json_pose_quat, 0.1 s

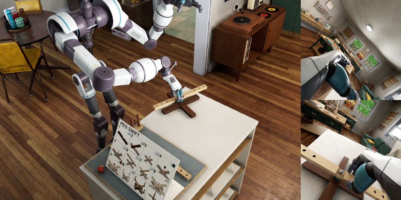R 671 149 94, 1 2 -100, 95 -31 1, 26, tips 22 35 153, 34 81 154, 9 81 154. L 519 488 561, 68 -72 -12, -73 -68 -2, 119, tips 21 14 152, 30 -130 154, 6 -130 154. Base. Camera 1613 -1044 1329, -54 55 -64, 74 67 -6
{"right": {"position": [0.671, 0.149, 0.094], "rotation": [0.004, -0.808, -0.589, -0.012], "gripper": 0.026, "thumb": [0.022, 0.035, 0.153], "index": [0.034, 0.081, 0.154], "middle": [0.009, 0.081, 0.154]}, "left": {"position": [0.519, 0.488, 0.561], "rotation": [0.255, 0.684, -0.305, 0.612], "gripper": 0.119, "thumb": [0.021, 0.014, 0.152], "index": [0.030, -0.130, 0.154], "middle": [0.006, -0.130, 0.154]}, "base": [0.000, 0.000, 0.000]}

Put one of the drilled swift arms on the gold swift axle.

{"right": {"position": [0.671, 0.149, 0.089], "rotation": [0.005, -0.808, -0.589, -0.013], "gripper": 0.011, "thumb": [0.025, 0.068, 0.141], "index": [0.031, 0.064, 0.149], "middle": [0.008, 0.064, 0.147]}, "left": {"position": [0.518, 0.488, 0.561]}}
